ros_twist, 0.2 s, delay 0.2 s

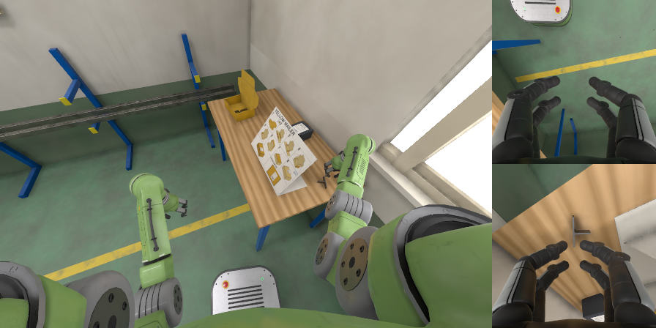R 534 -522 109, 15 -3 -99, 23 97 0, 17, tips 18 -17 147, 18 17 147, -18 17 147, -18 -17 147. L 408 260 134, 7 0 -100, 0 100 0, 43, tips 19 30 146, 18 -29 146, -18 -30 146, -18 30 147. Base. Head -7 53. Camera 107 -11 828, 60 -7 -80, -12 -99 0

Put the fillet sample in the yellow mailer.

right_twist: {linear: {x: 0.000, y: 0.001, z: -0.174}, angular: {x: -0.04, y: 0.00, z: -0.05}}
right_gripper: {position: 0.018}
right_thumb: {thumb_x: 0.000, thumb_y: 0.000, thumb_z: 0.000}
right_index: {index_x: 0.000, index_y: 0.000, index_z: 0.000}
right_middle: {middle_x: 0.000, middle_y: 0.000, middle_z: 0.000}
right_ring: {ring_x: 0.000, ring_y: 0.000, ring_z: 0.000}
left_twist: {linear: {x: 0.000, y: 0.000, z: 0.000}, angular: {x: 0.00, y: 0.00, z: 0.00}}
left_gripper: {position: 0.044}
left_thumb: {thumb_x: 0.000, thumb_y: 0.000, thumb_z: 0.000}
left_index: {index_x: 0.000, index_y: 0.000, index_z: 0.000}
left_middle: {middle_x: 0.000, middle_y: 0.000, middle_z: 0.000}
left_ring: {ring_x: 0.000, ring_y: 0.000, ring_z: 0.000}
cmd_vel: {linear: {x: 0.000, y: 0.000}, angular: {z: 0.00}}
head: {pan: 0.00, tilt: 0.00}
